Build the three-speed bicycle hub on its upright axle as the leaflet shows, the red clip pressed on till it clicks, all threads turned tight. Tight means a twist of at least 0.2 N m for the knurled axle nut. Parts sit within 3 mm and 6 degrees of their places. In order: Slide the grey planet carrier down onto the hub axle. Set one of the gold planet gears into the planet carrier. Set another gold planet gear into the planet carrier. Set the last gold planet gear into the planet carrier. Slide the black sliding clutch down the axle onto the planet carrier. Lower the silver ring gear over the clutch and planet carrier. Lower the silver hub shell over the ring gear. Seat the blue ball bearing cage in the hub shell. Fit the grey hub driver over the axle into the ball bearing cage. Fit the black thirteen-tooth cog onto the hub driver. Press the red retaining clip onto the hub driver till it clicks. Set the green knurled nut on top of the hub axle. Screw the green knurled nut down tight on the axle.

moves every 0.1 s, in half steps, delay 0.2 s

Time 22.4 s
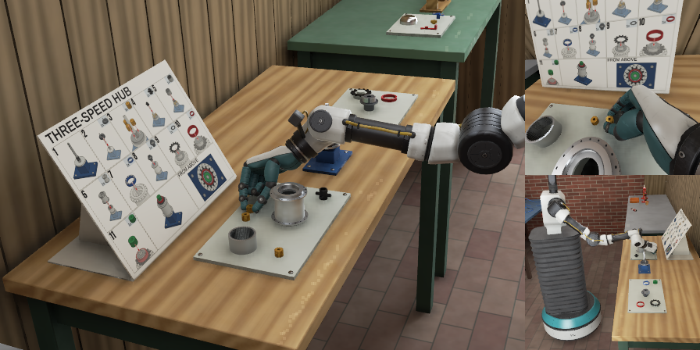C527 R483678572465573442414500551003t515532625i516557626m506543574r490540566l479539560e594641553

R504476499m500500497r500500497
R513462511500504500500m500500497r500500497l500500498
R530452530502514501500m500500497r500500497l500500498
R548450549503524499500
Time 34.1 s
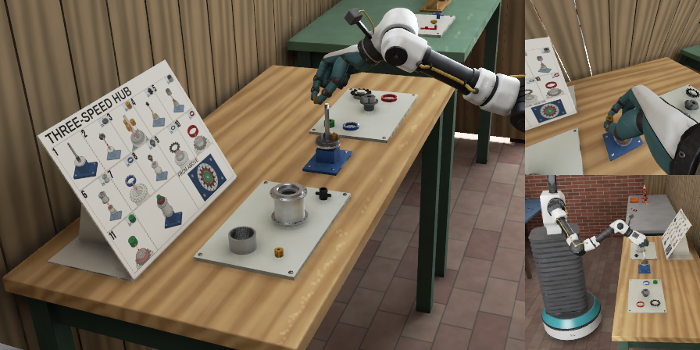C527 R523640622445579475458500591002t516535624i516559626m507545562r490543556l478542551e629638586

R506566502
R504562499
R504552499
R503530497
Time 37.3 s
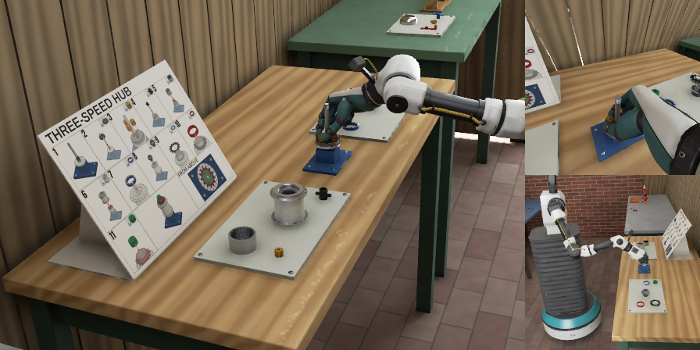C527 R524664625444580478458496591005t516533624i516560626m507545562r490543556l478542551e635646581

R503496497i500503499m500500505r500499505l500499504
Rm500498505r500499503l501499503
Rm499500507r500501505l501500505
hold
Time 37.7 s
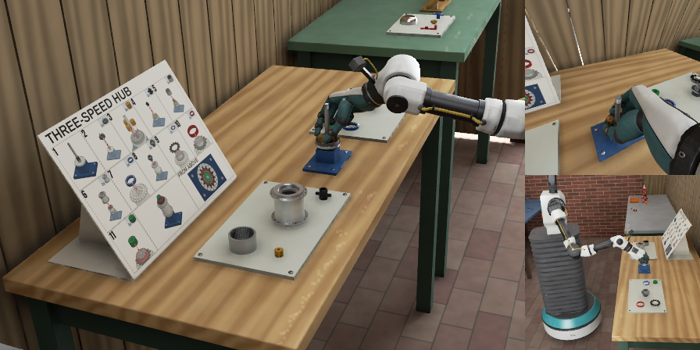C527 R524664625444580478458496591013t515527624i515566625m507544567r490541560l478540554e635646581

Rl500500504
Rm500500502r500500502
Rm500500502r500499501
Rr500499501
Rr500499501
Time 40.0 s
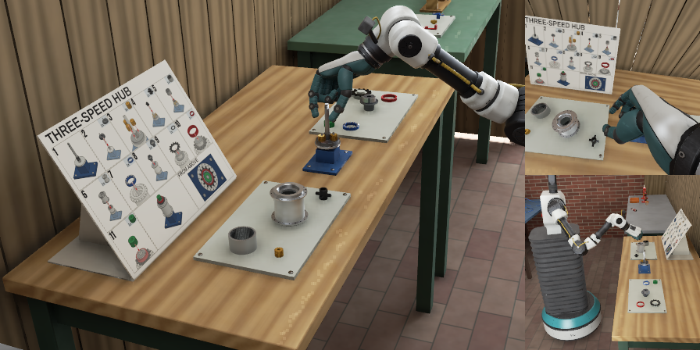C527 R522639589470587461418498557013t515527624i515567625m506543574r490540566l478539560e622643579

R454540398508464496500
R455544401508464496500
R454548405508464496500
R451554406508464496500
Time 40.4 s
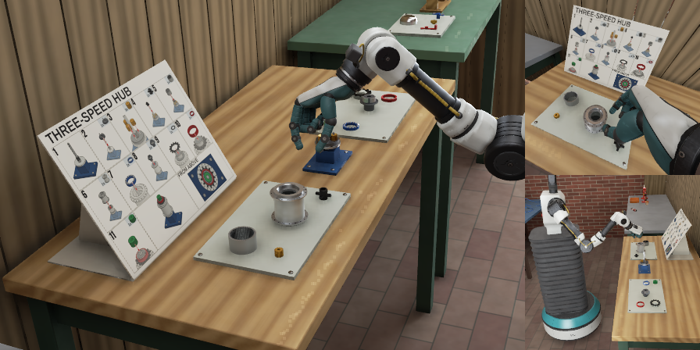C527 R513647568484590459406498534013t515527624i515567625m506543574r490540566l478539560e607649558

R451558412509464499500
R452564415509464499500
R457566420508466501500
R469556438506474500500
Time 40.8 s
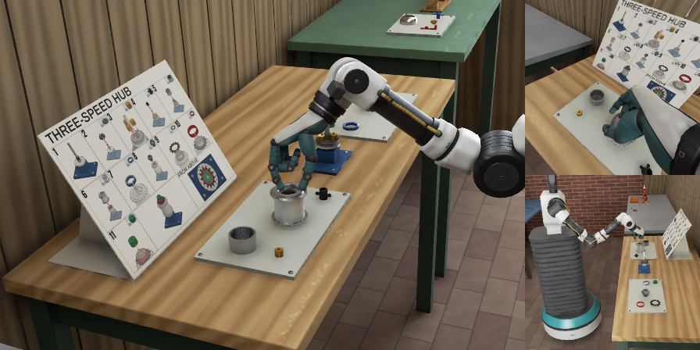C527 R503658549496592462400500509013t515527624i515567625m506543574r490540566l478539560e597647542

R483542458504484501500
R495522479
hold
hold
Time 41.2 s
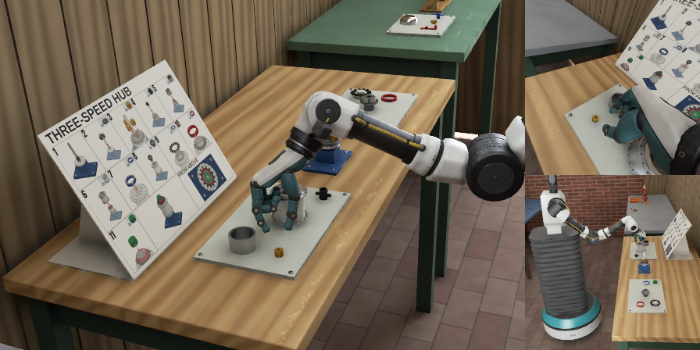C527 R496670537504594466401500490013t515527624i515567625m506543574r490540566l478539560e592644533

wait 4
R503498499
hold
hold
hold
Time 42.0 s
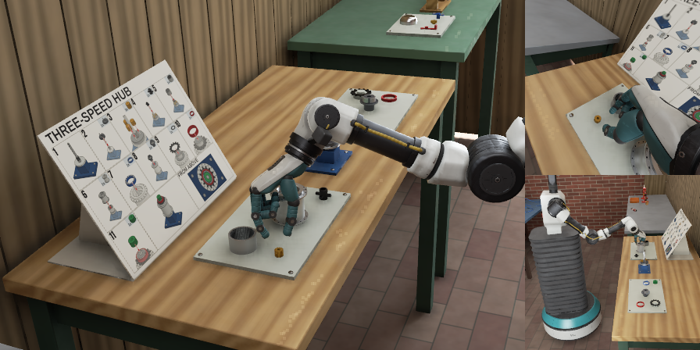C527 R496672536503594466401500489013t515527624i515567625m506543574r490540566l478539560e592644533

R503506486
R506518472
R506524466
R505520470503500499500
R503510480
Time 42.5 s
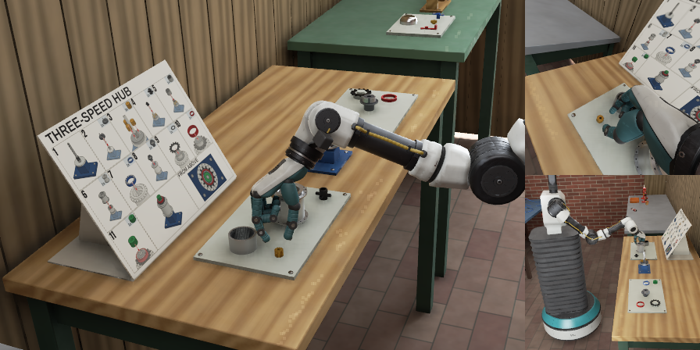C527 R496674534503594465401500489013t515527624i515567625m506543574r490540566l478539560e593645531

hold
hold
hold
R501498498499500502500t500505500i500497500
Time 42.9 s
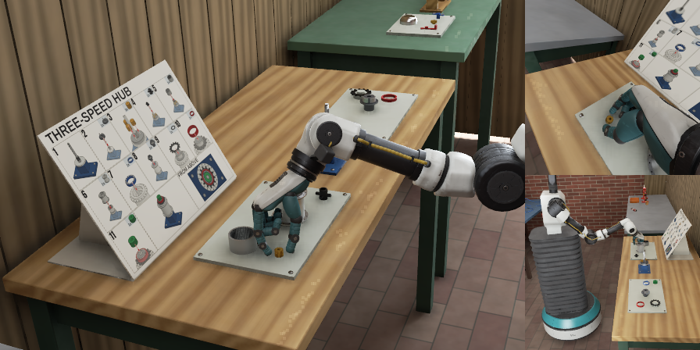C527 R497677530504594466401500489013t515527624i515567625m506543574r490540566l478539560e594646528

hold
Rt500505500i500496500
R503498499t500505500i500496500
Rt500504500i500496500
Rt499505500i500496500
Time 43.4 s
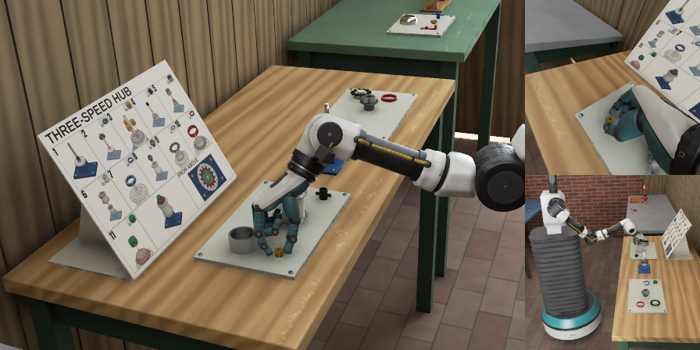C527 R497677530503594466401500489007t515532624i515564625m506543574r490540566l478539560e594646528

Rt500501500i500499500
Rt501505498i501496498m500500499r500500499l500500499
Rt501509497i501492497m500500497r500500497l501500497
R501490498
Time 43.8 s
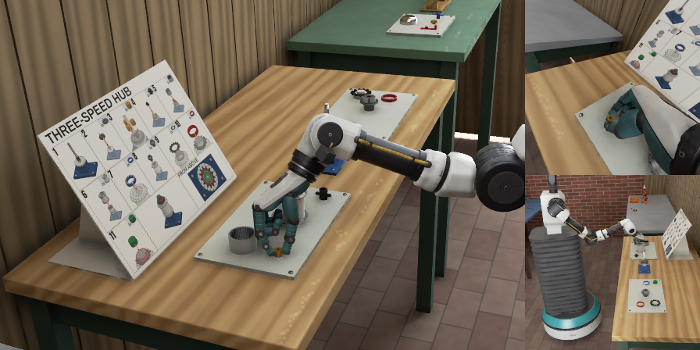C527 R497677530503594466401500489002t515535625i515561626m506543574r490540566l478539560e594647528

R501476498i501492498m500500497r500500497l501501497
R503456503496504501500m500500497r500500497
R509436512492508499500m500500497r500500497l500500498
R514422533487512500500m500500497r500500497l500500498
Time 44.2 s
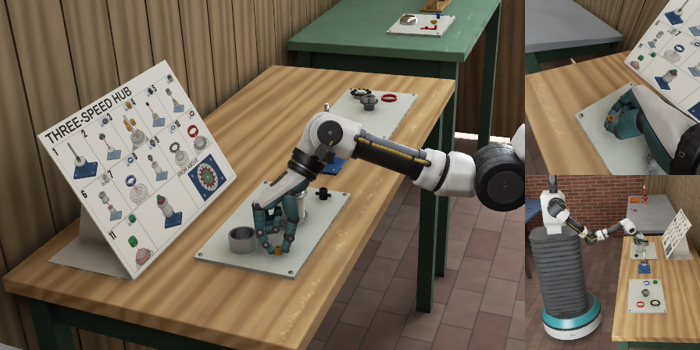C527 R497676530503594466401500489001t515536624i516560625m506543572r490540563l479540557e594646528

R519416558485512499500
R524424581484510498500t501509497m500500497r500501497l500501498
R523434594483510500500m500500497l500501498
R523442600485510501500m500500497l500501498
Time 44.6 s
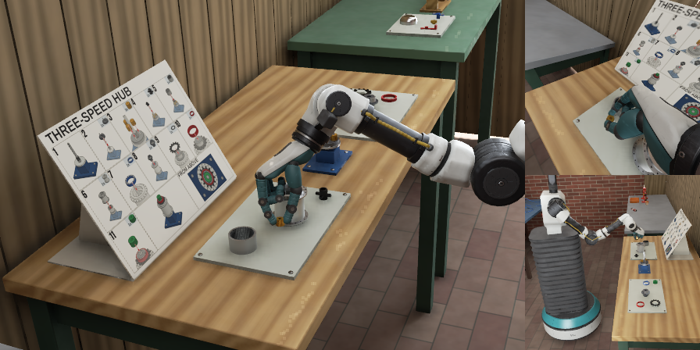C527 R499662536501591459400499497001t515536624i516560625m506544568r490540559l479540554e594646534

R523446602487508500500i501492497m500500497r499501499l500501498
R520448603489506500500
R517452604491506501500
R517454604491508501500m500501499r500501499
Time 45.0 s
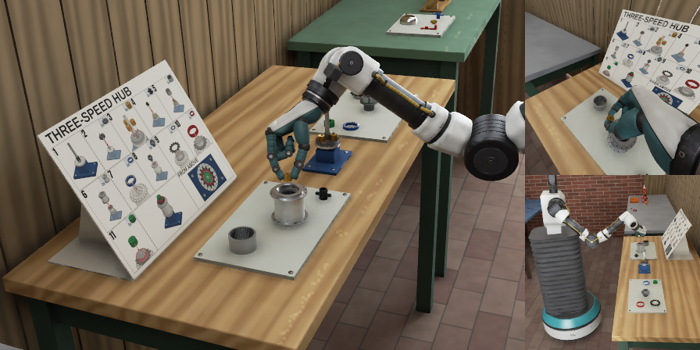C527 R504650556498586449400499503001t515536624i516560625m506544564r490541557l478542552e597643554

R518456602494508500500
R519456605497506501500
R521458607500506500500
R521462607502506501500
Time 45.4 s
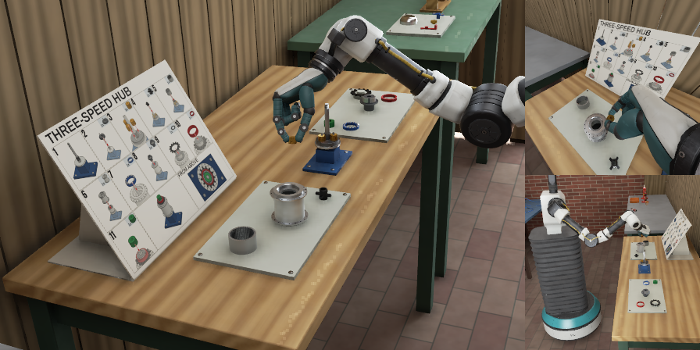C527 R507641577495583444400499508001t515536624i516560625m506544563r490542556l478542551e601634572

R521466607504506499500
R521472606506506500500
R523478606509506499500
R527488608511506500500
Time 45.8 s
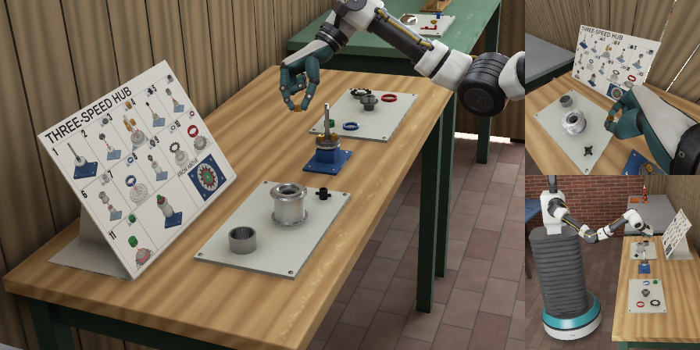C527 R511634600493583445401499512001t515536624i516560625m506545563r490542556l478542551e602623583

R529498606511506500500
R535518598513506498500
R541540587516506497500
R542566560516506497500
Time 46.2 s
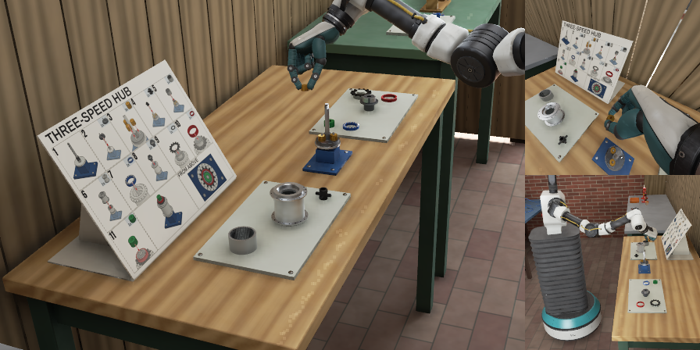C527 R516632622491586450401499516001t515536624i516560625m506545563r490542556l478542551e600610588

R539582527518506498500
R530586498516506497500
R523570478511504498500
R513550471506502500500
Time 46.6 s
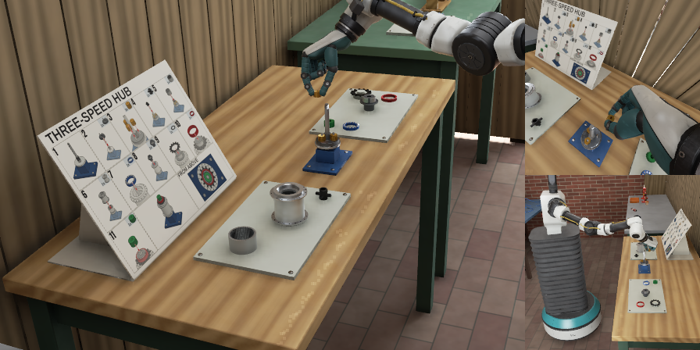C527 R524645636491591460402499520001t515536624i516560625m506545563r490542556l478542551e603609591

R506536470
R504524478
hold
R502500494
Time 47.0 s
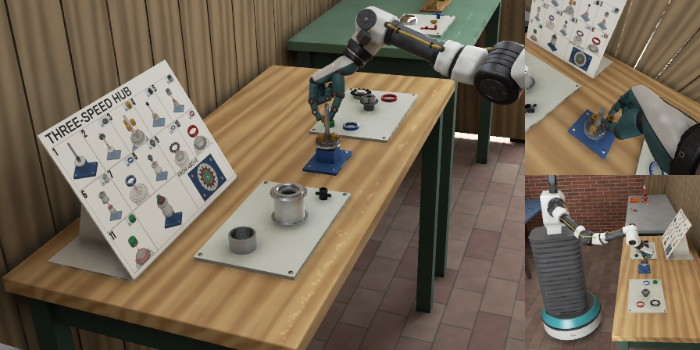C527 R526657632491593466402498522001t515536624i516560625m506545563r490542556l478542551e613623590

hold
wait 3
R504494495
hold
hold
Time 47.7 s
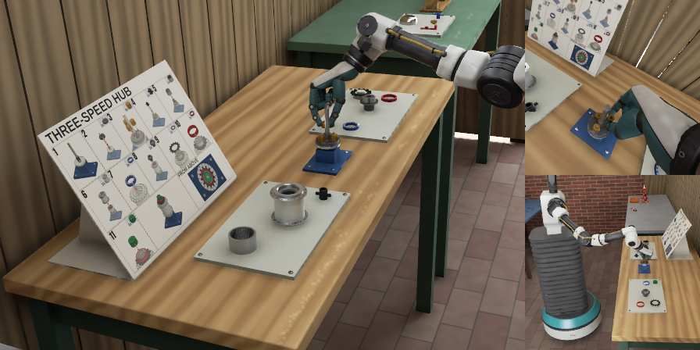C527 R526659631491593465402498522001t515536624i516560625m506545563r490542556l478542551e614624590

hold
R504496495503502499500
R505496493505502498500
R505502493505502498500
R501506496
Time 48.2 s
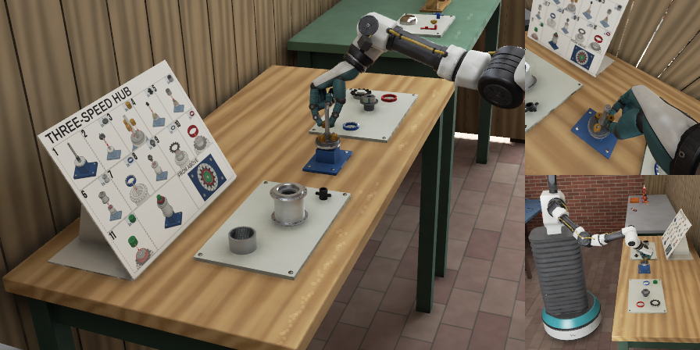C527 R527659631491593466402499522001t515536624i516560625m506545563r490542556l478542551e614625590

R501512496
R503512497
R503516497
R503516499
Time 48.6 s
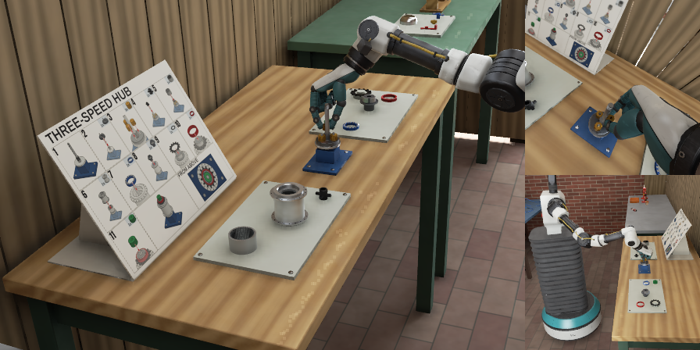C527 R527661631492594468403499523001t515536624i516560625m506545563r490542556l478542551e615626590

hold
hold
R501496496
hold
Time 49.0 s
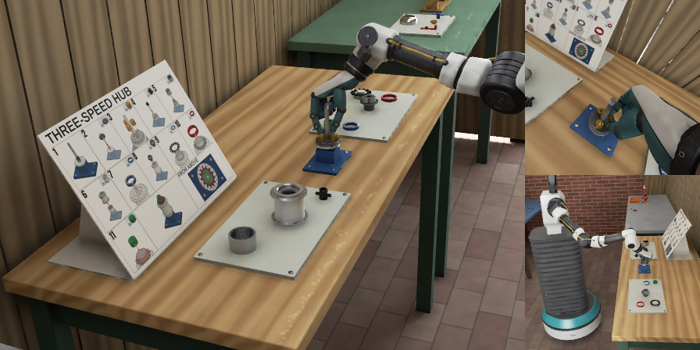C527 R527664631492594468403499523001t515536624i516560625m506545563r490542556l478542551e615627589

hold
R503494497t501504499i501496499
Rt501500500i500500501
Rt500498500i500502500
Rt500496500i500504500
Rt500496500i500504499
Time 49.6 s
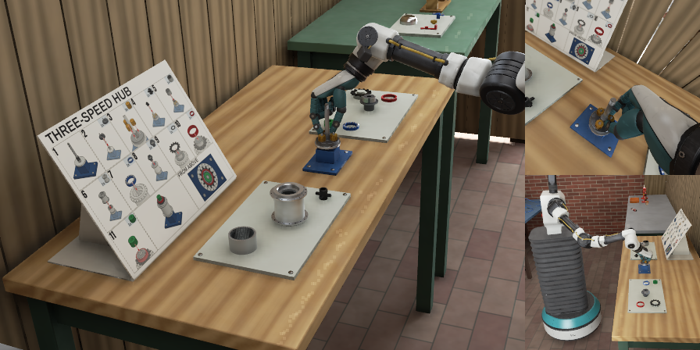C527 R527664631492594468403499523002t516536624i516561625m506545563r490542556l478542551e615627589

Rt500495500m500500502r500499501l500499501
Rt500496500i500501500m500499506r500497503
R504484501t500495500i500502501r500499506l501498505
R504466508m500500505r500499505l501499504
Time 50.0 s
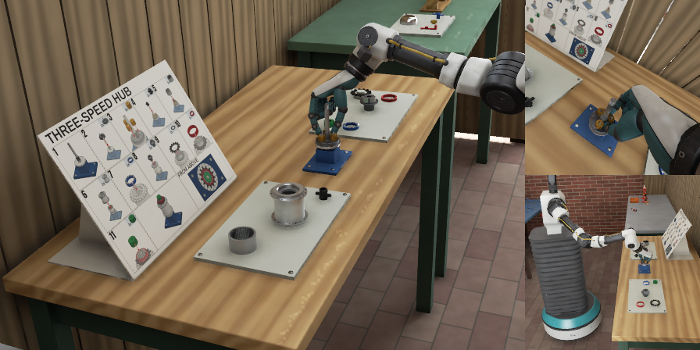C527 R527664631492594468403499523009t515531624i516565625m506545563r490542556l478542551e615627589

R506440513499506502500m500501504l501499506
R508418513495516502500i499500500m500501504r500500502
R511402500491526501500i499500500m500500502r500500502l500499503
R512400472489532502500m500500502r500500502
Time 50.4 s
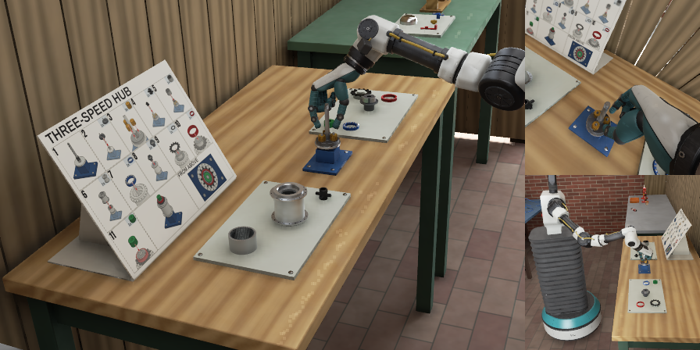C527 R527659632491594468403499524014t515526624i516567626m506544570r490540562l479540556e615625590

R517418442488534504500r500500502l500500501
R519448418487534506500m500500502
R518480402487536508500
R518504398487536508500r500500501
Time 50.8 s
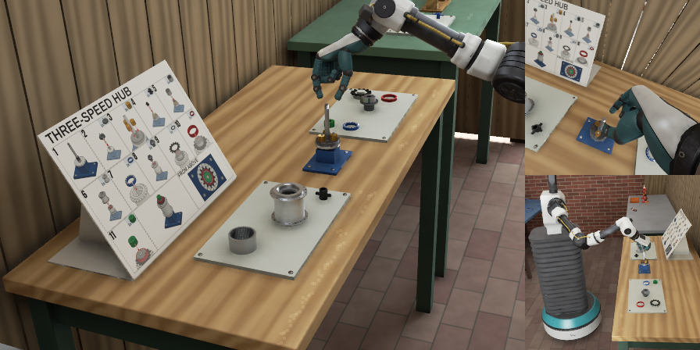C527 R529641628482592464410499544015t515526624i515568626m507544573r490540565l478539559e625624595

R515522401486536510500
R512536409486534510500
R509548416488534510500
R506554424490536511500
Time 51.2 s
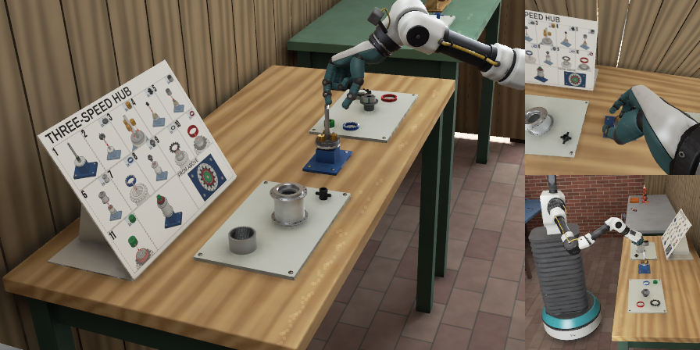C527 R532640609468587463424499565015t515526624i515568626m507544574r490540566l479539560e640630595

R504560431490536511500
R498564440491534512500
R496570447491536514500
R491572454493536514500
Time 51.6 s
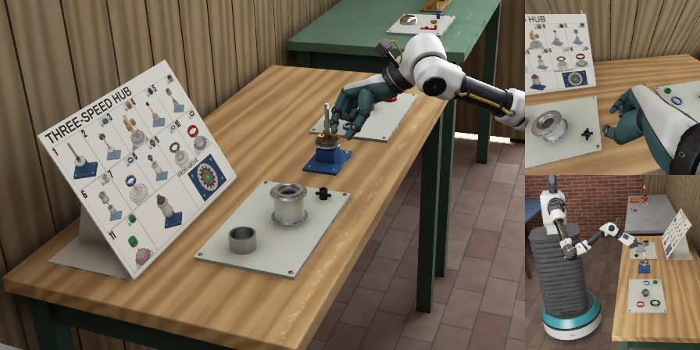C527 R532651594452581467442499582015t515526624i515568626m507544574r490540566l479539560e643648579

R488568462494530511500
R484550473497520508500
R486530484499510504500
R494512494
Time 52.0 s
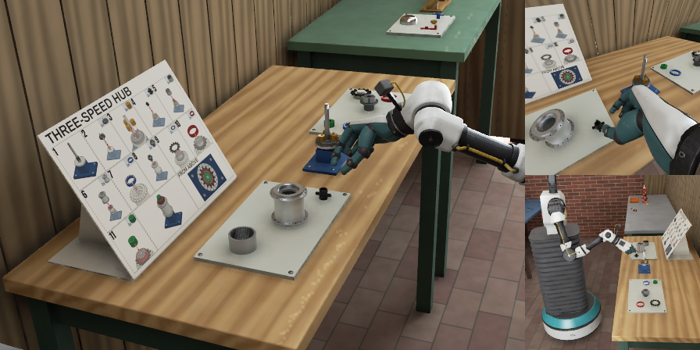C527 R530666584438575475463500593015t515526624i515568626m507544574r490540566l479539560e640663553

hold
hold
R501498498
hold
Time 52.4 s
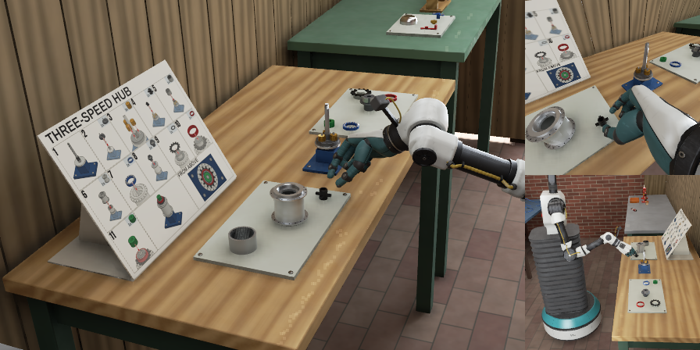C527 R528670583436573478468500595015t515526624i515568626m507544574r490540566l479539560e639664547

R499498497
R489506494502502501500
R477516492
R470522489
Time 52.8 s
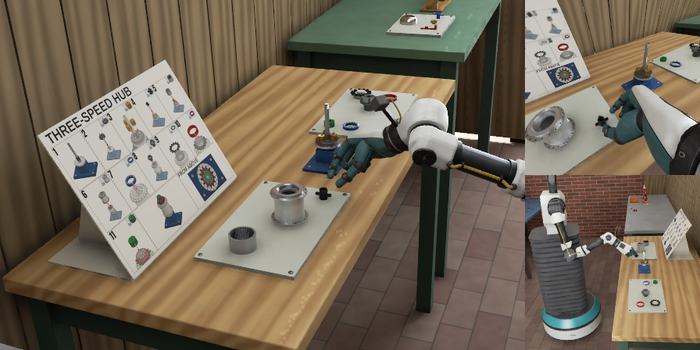C527 R528670583436573478467500595015t515526624i515568626m507544574r490540566l479539560e639664547

R472520490
R484512492
hold
hold
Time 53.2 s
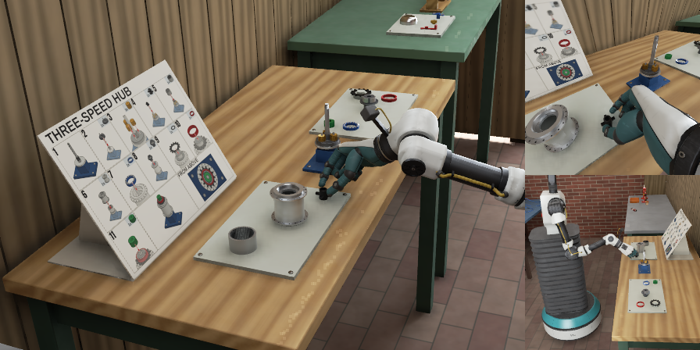C527 R523675581436573479468500595015t515526624i515568626m507544574r490540566l479539560e634665542

hold
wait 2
R500498500
hold
hold
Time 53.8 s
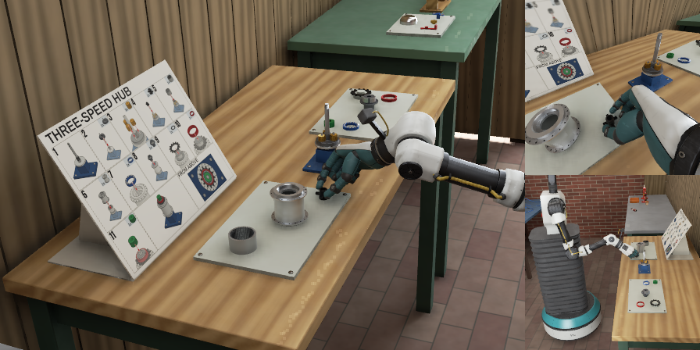C527 R522675581436573479468500595015t515526624i515568626m507544574r490540566l479539560e634665542

hold
R501496496499500502500t500504500i501494500
hold
Rt500504500i501494500
Rt499504500i500494500
Rt500503500i500494500
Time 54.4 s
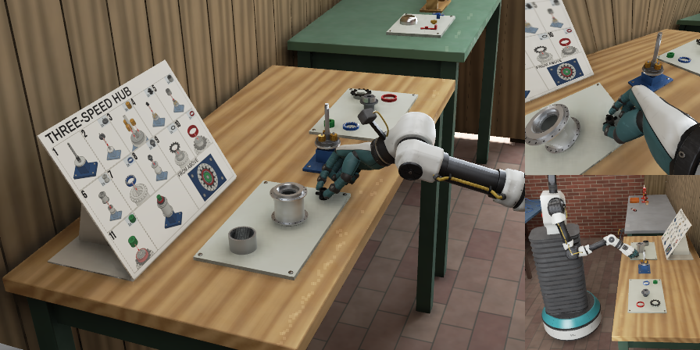C527 R522676581435573478468500595010t515529624i516563626m507544574r490540566l479539560e634665542

Rt500501500i500497499
Rt501504499i501495498
Rt501509498i502492497m500499497r500500498l500500498
Rt501511497i502490497m500500497r500500497l501500497
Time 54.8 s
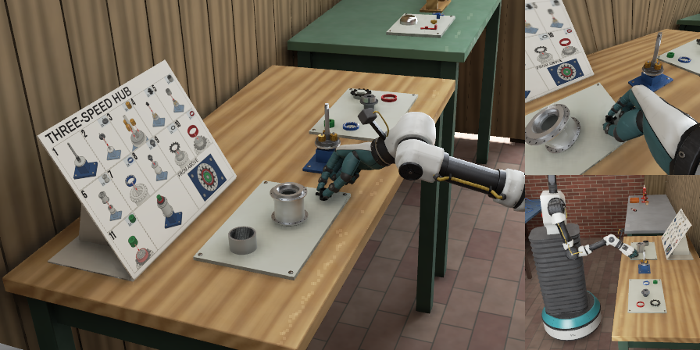C527 R522675581435573478468500595006t515531625i516559626m507544574r490540566l479539560e634665542

R503490497i501490497m500500497r500500497
R503478499i501489497m500500497r500500497l501501497
R503458503m500500497r500500497
R507436511501500498500m500500497r500500497l500500498
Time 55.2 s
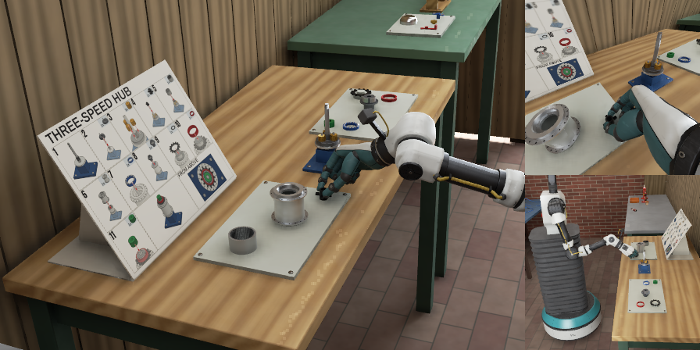C527 R522675581435573478468500595004t515532624i516559626m507544571r490540563l479539557e634665542

R510418525m500500497r500500497l500500498
R515406542501500496500
R518404556m500500497r500501498l500501498
R515406565
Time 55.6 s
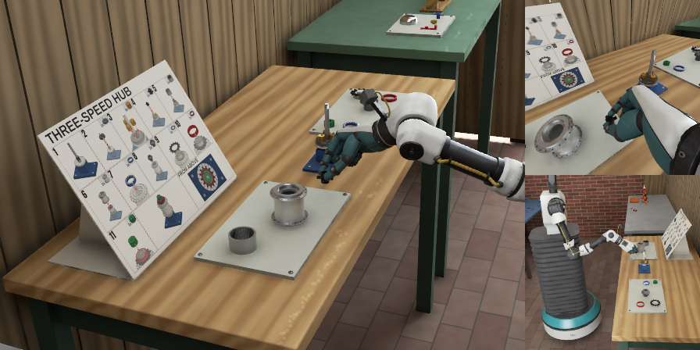C527 R523664584435573479468500595004t515532624i516558626m507544567r490540560l479540554e632663547

R511416574m500500497r500501498l500501498
R505426585
R504442595499502502500
R504460601499502504500m500501499r499502499l500501499
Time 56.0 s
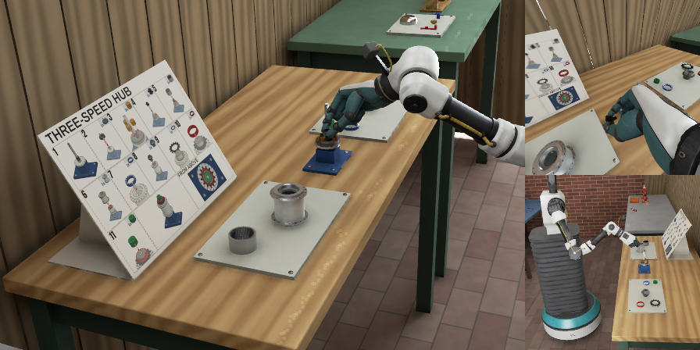C527 R526647597437574479468500595004t515532624i516558626m507544564r490540558l478541552e631655567

R506476602
R510484595501500504500
R510496572501500504500
R507512539
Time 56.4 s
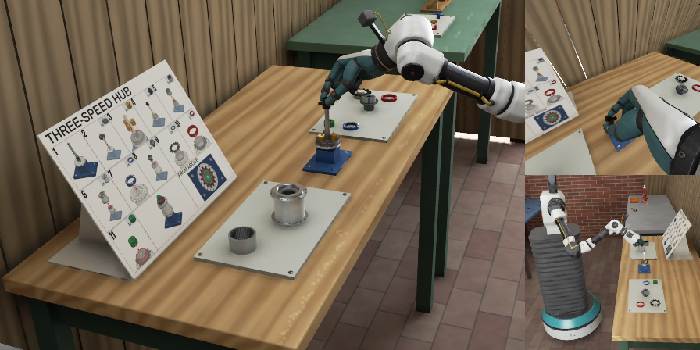C527 R527638618436573479469500595005t515532624i516558626m507545563r490542556l478542551e637640587

R502518511
hold
hold
hold
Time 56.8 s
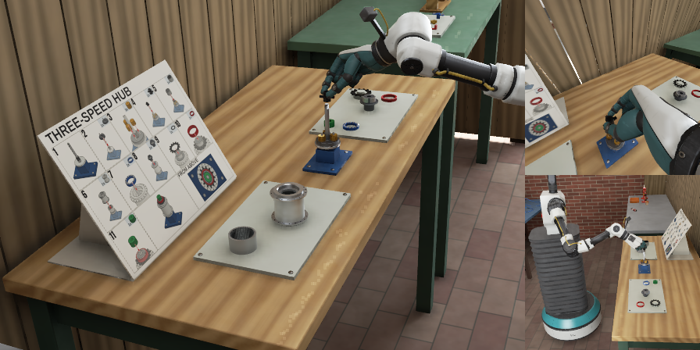C527 R528640628434572478469500595005t515532624i516558626m507545563r490542556l478542551e641635592

R501496496502504501500
R501496496502506501500
R501496496502508501500
R501496496502508501500
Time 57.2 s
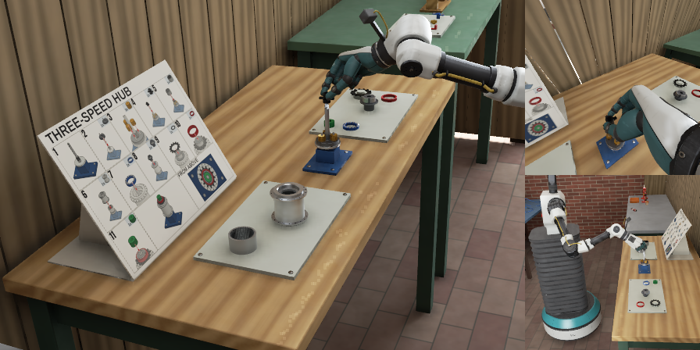C527 R528641628434572479470499595005t515532624i516558626m507545563r490542556l478542551e640635591

R502496494502508501500
R502496494502506501500
R501498496502506501500
R501500498
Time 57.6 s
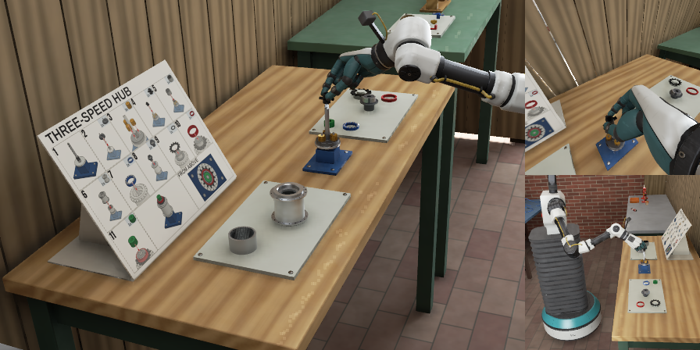C527 R528641628433572484475498597005t515532624i516558626m507545563r490542556l478542551e639638589

R501506498
R501510496
R501514496500502500500
R501514496
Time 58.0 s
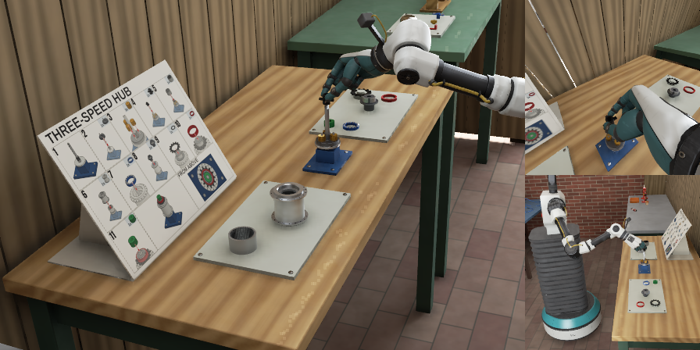C527 R528642628432572486478497597005t515532624i516558626m507545563r490542556l478542551e638639588

R501526498
R503536499
R503546499
R501546496
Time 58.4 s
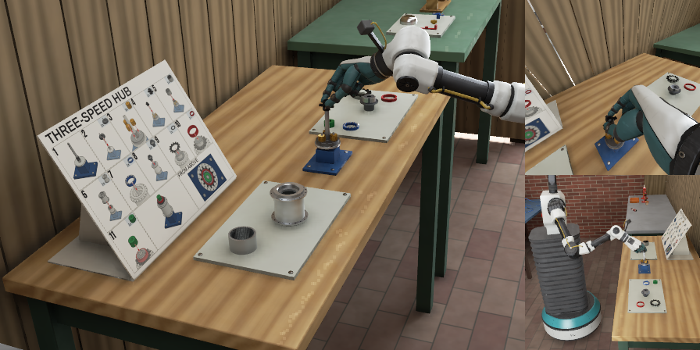C527 R528646628432572487478497598005t515532624i516558626m507545563r490542556l478542551e638641586

R501544498
R501538496
R503524499
hold
